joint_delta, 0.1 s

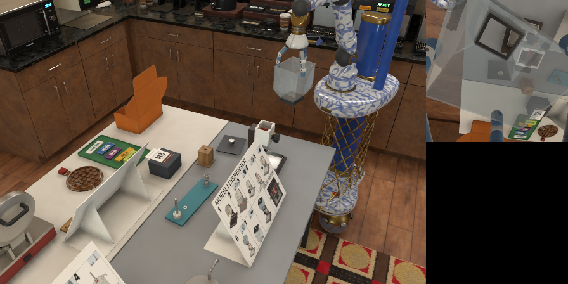R joints 22 15 29 80 -7 87 2, 496 4 1228, 0 1 -100, 100 6 0, 132, tips 0 -72 148, 70 39 147, -60 34 148. Torso joints 584. Base. Camera 1744 899 1924, -53 -61 -59, -75 66 -2

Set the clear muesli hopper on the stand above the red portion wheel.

R500499500500501501500485t497531502i462483505m551471493 B514464556
